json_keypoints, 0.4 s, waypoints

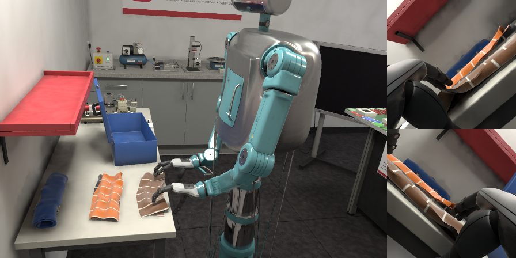R 341 -84 6, 62 2 -79, 79 2 62, 91, tips 15 -6 125, 21 100 126, 4 100 125. L 363 103 6, 62 -3 -79, -79 4 -62, 92, tips 15 6 124, 21 -100 125, 4 -101 125. Base. Camera 512 1192 768, -20 -91 -37, -98 19 6
{"right": {"points": [267.1, -86.9, 100.3, 297.4, -85.6, -28.5, 385.0, -83.4, 40.4], "thumb": [15.0, -6.4, 124.6], "index": [20.9, 99.8, 125.6], "middle": [4.3, 100.3, 125.4]}, "left": {"points": [289.0, 106.0, 100.8, 319.1, 105.0, -28.1, 406.9, 100.9, 40.9], "thumb": [15.1, 6.4, 124.0], "index": [21.0, -100.1, 125.0], "middle": [4.1, -100.6, 125.3]}, "base": [0.0, 0.0, 0.000]}

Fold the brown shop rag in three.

{"right": {"points": [267.4, -87.2, 97.2, 297.8, -85.9, -31.5, 385.2, -83.6, 37.2], "thumb": [15.0, -6.3, 124.6], "index": [20.9, 99.7, 125.6], "middle": [4.3, 100.6, 125.4]}, "left": {"points": [289.0, 105.9, 97.0, 319.2, 104.8, -31.8, 406.8, 100.7, 37.0], "thumb": [15.3, 5.6, 123.9], "index": [21.0, -99.5, 124.8], "middle": [4.2, -99.8, 125.0]}, "base": [0.1, 0.0, 0.000]}
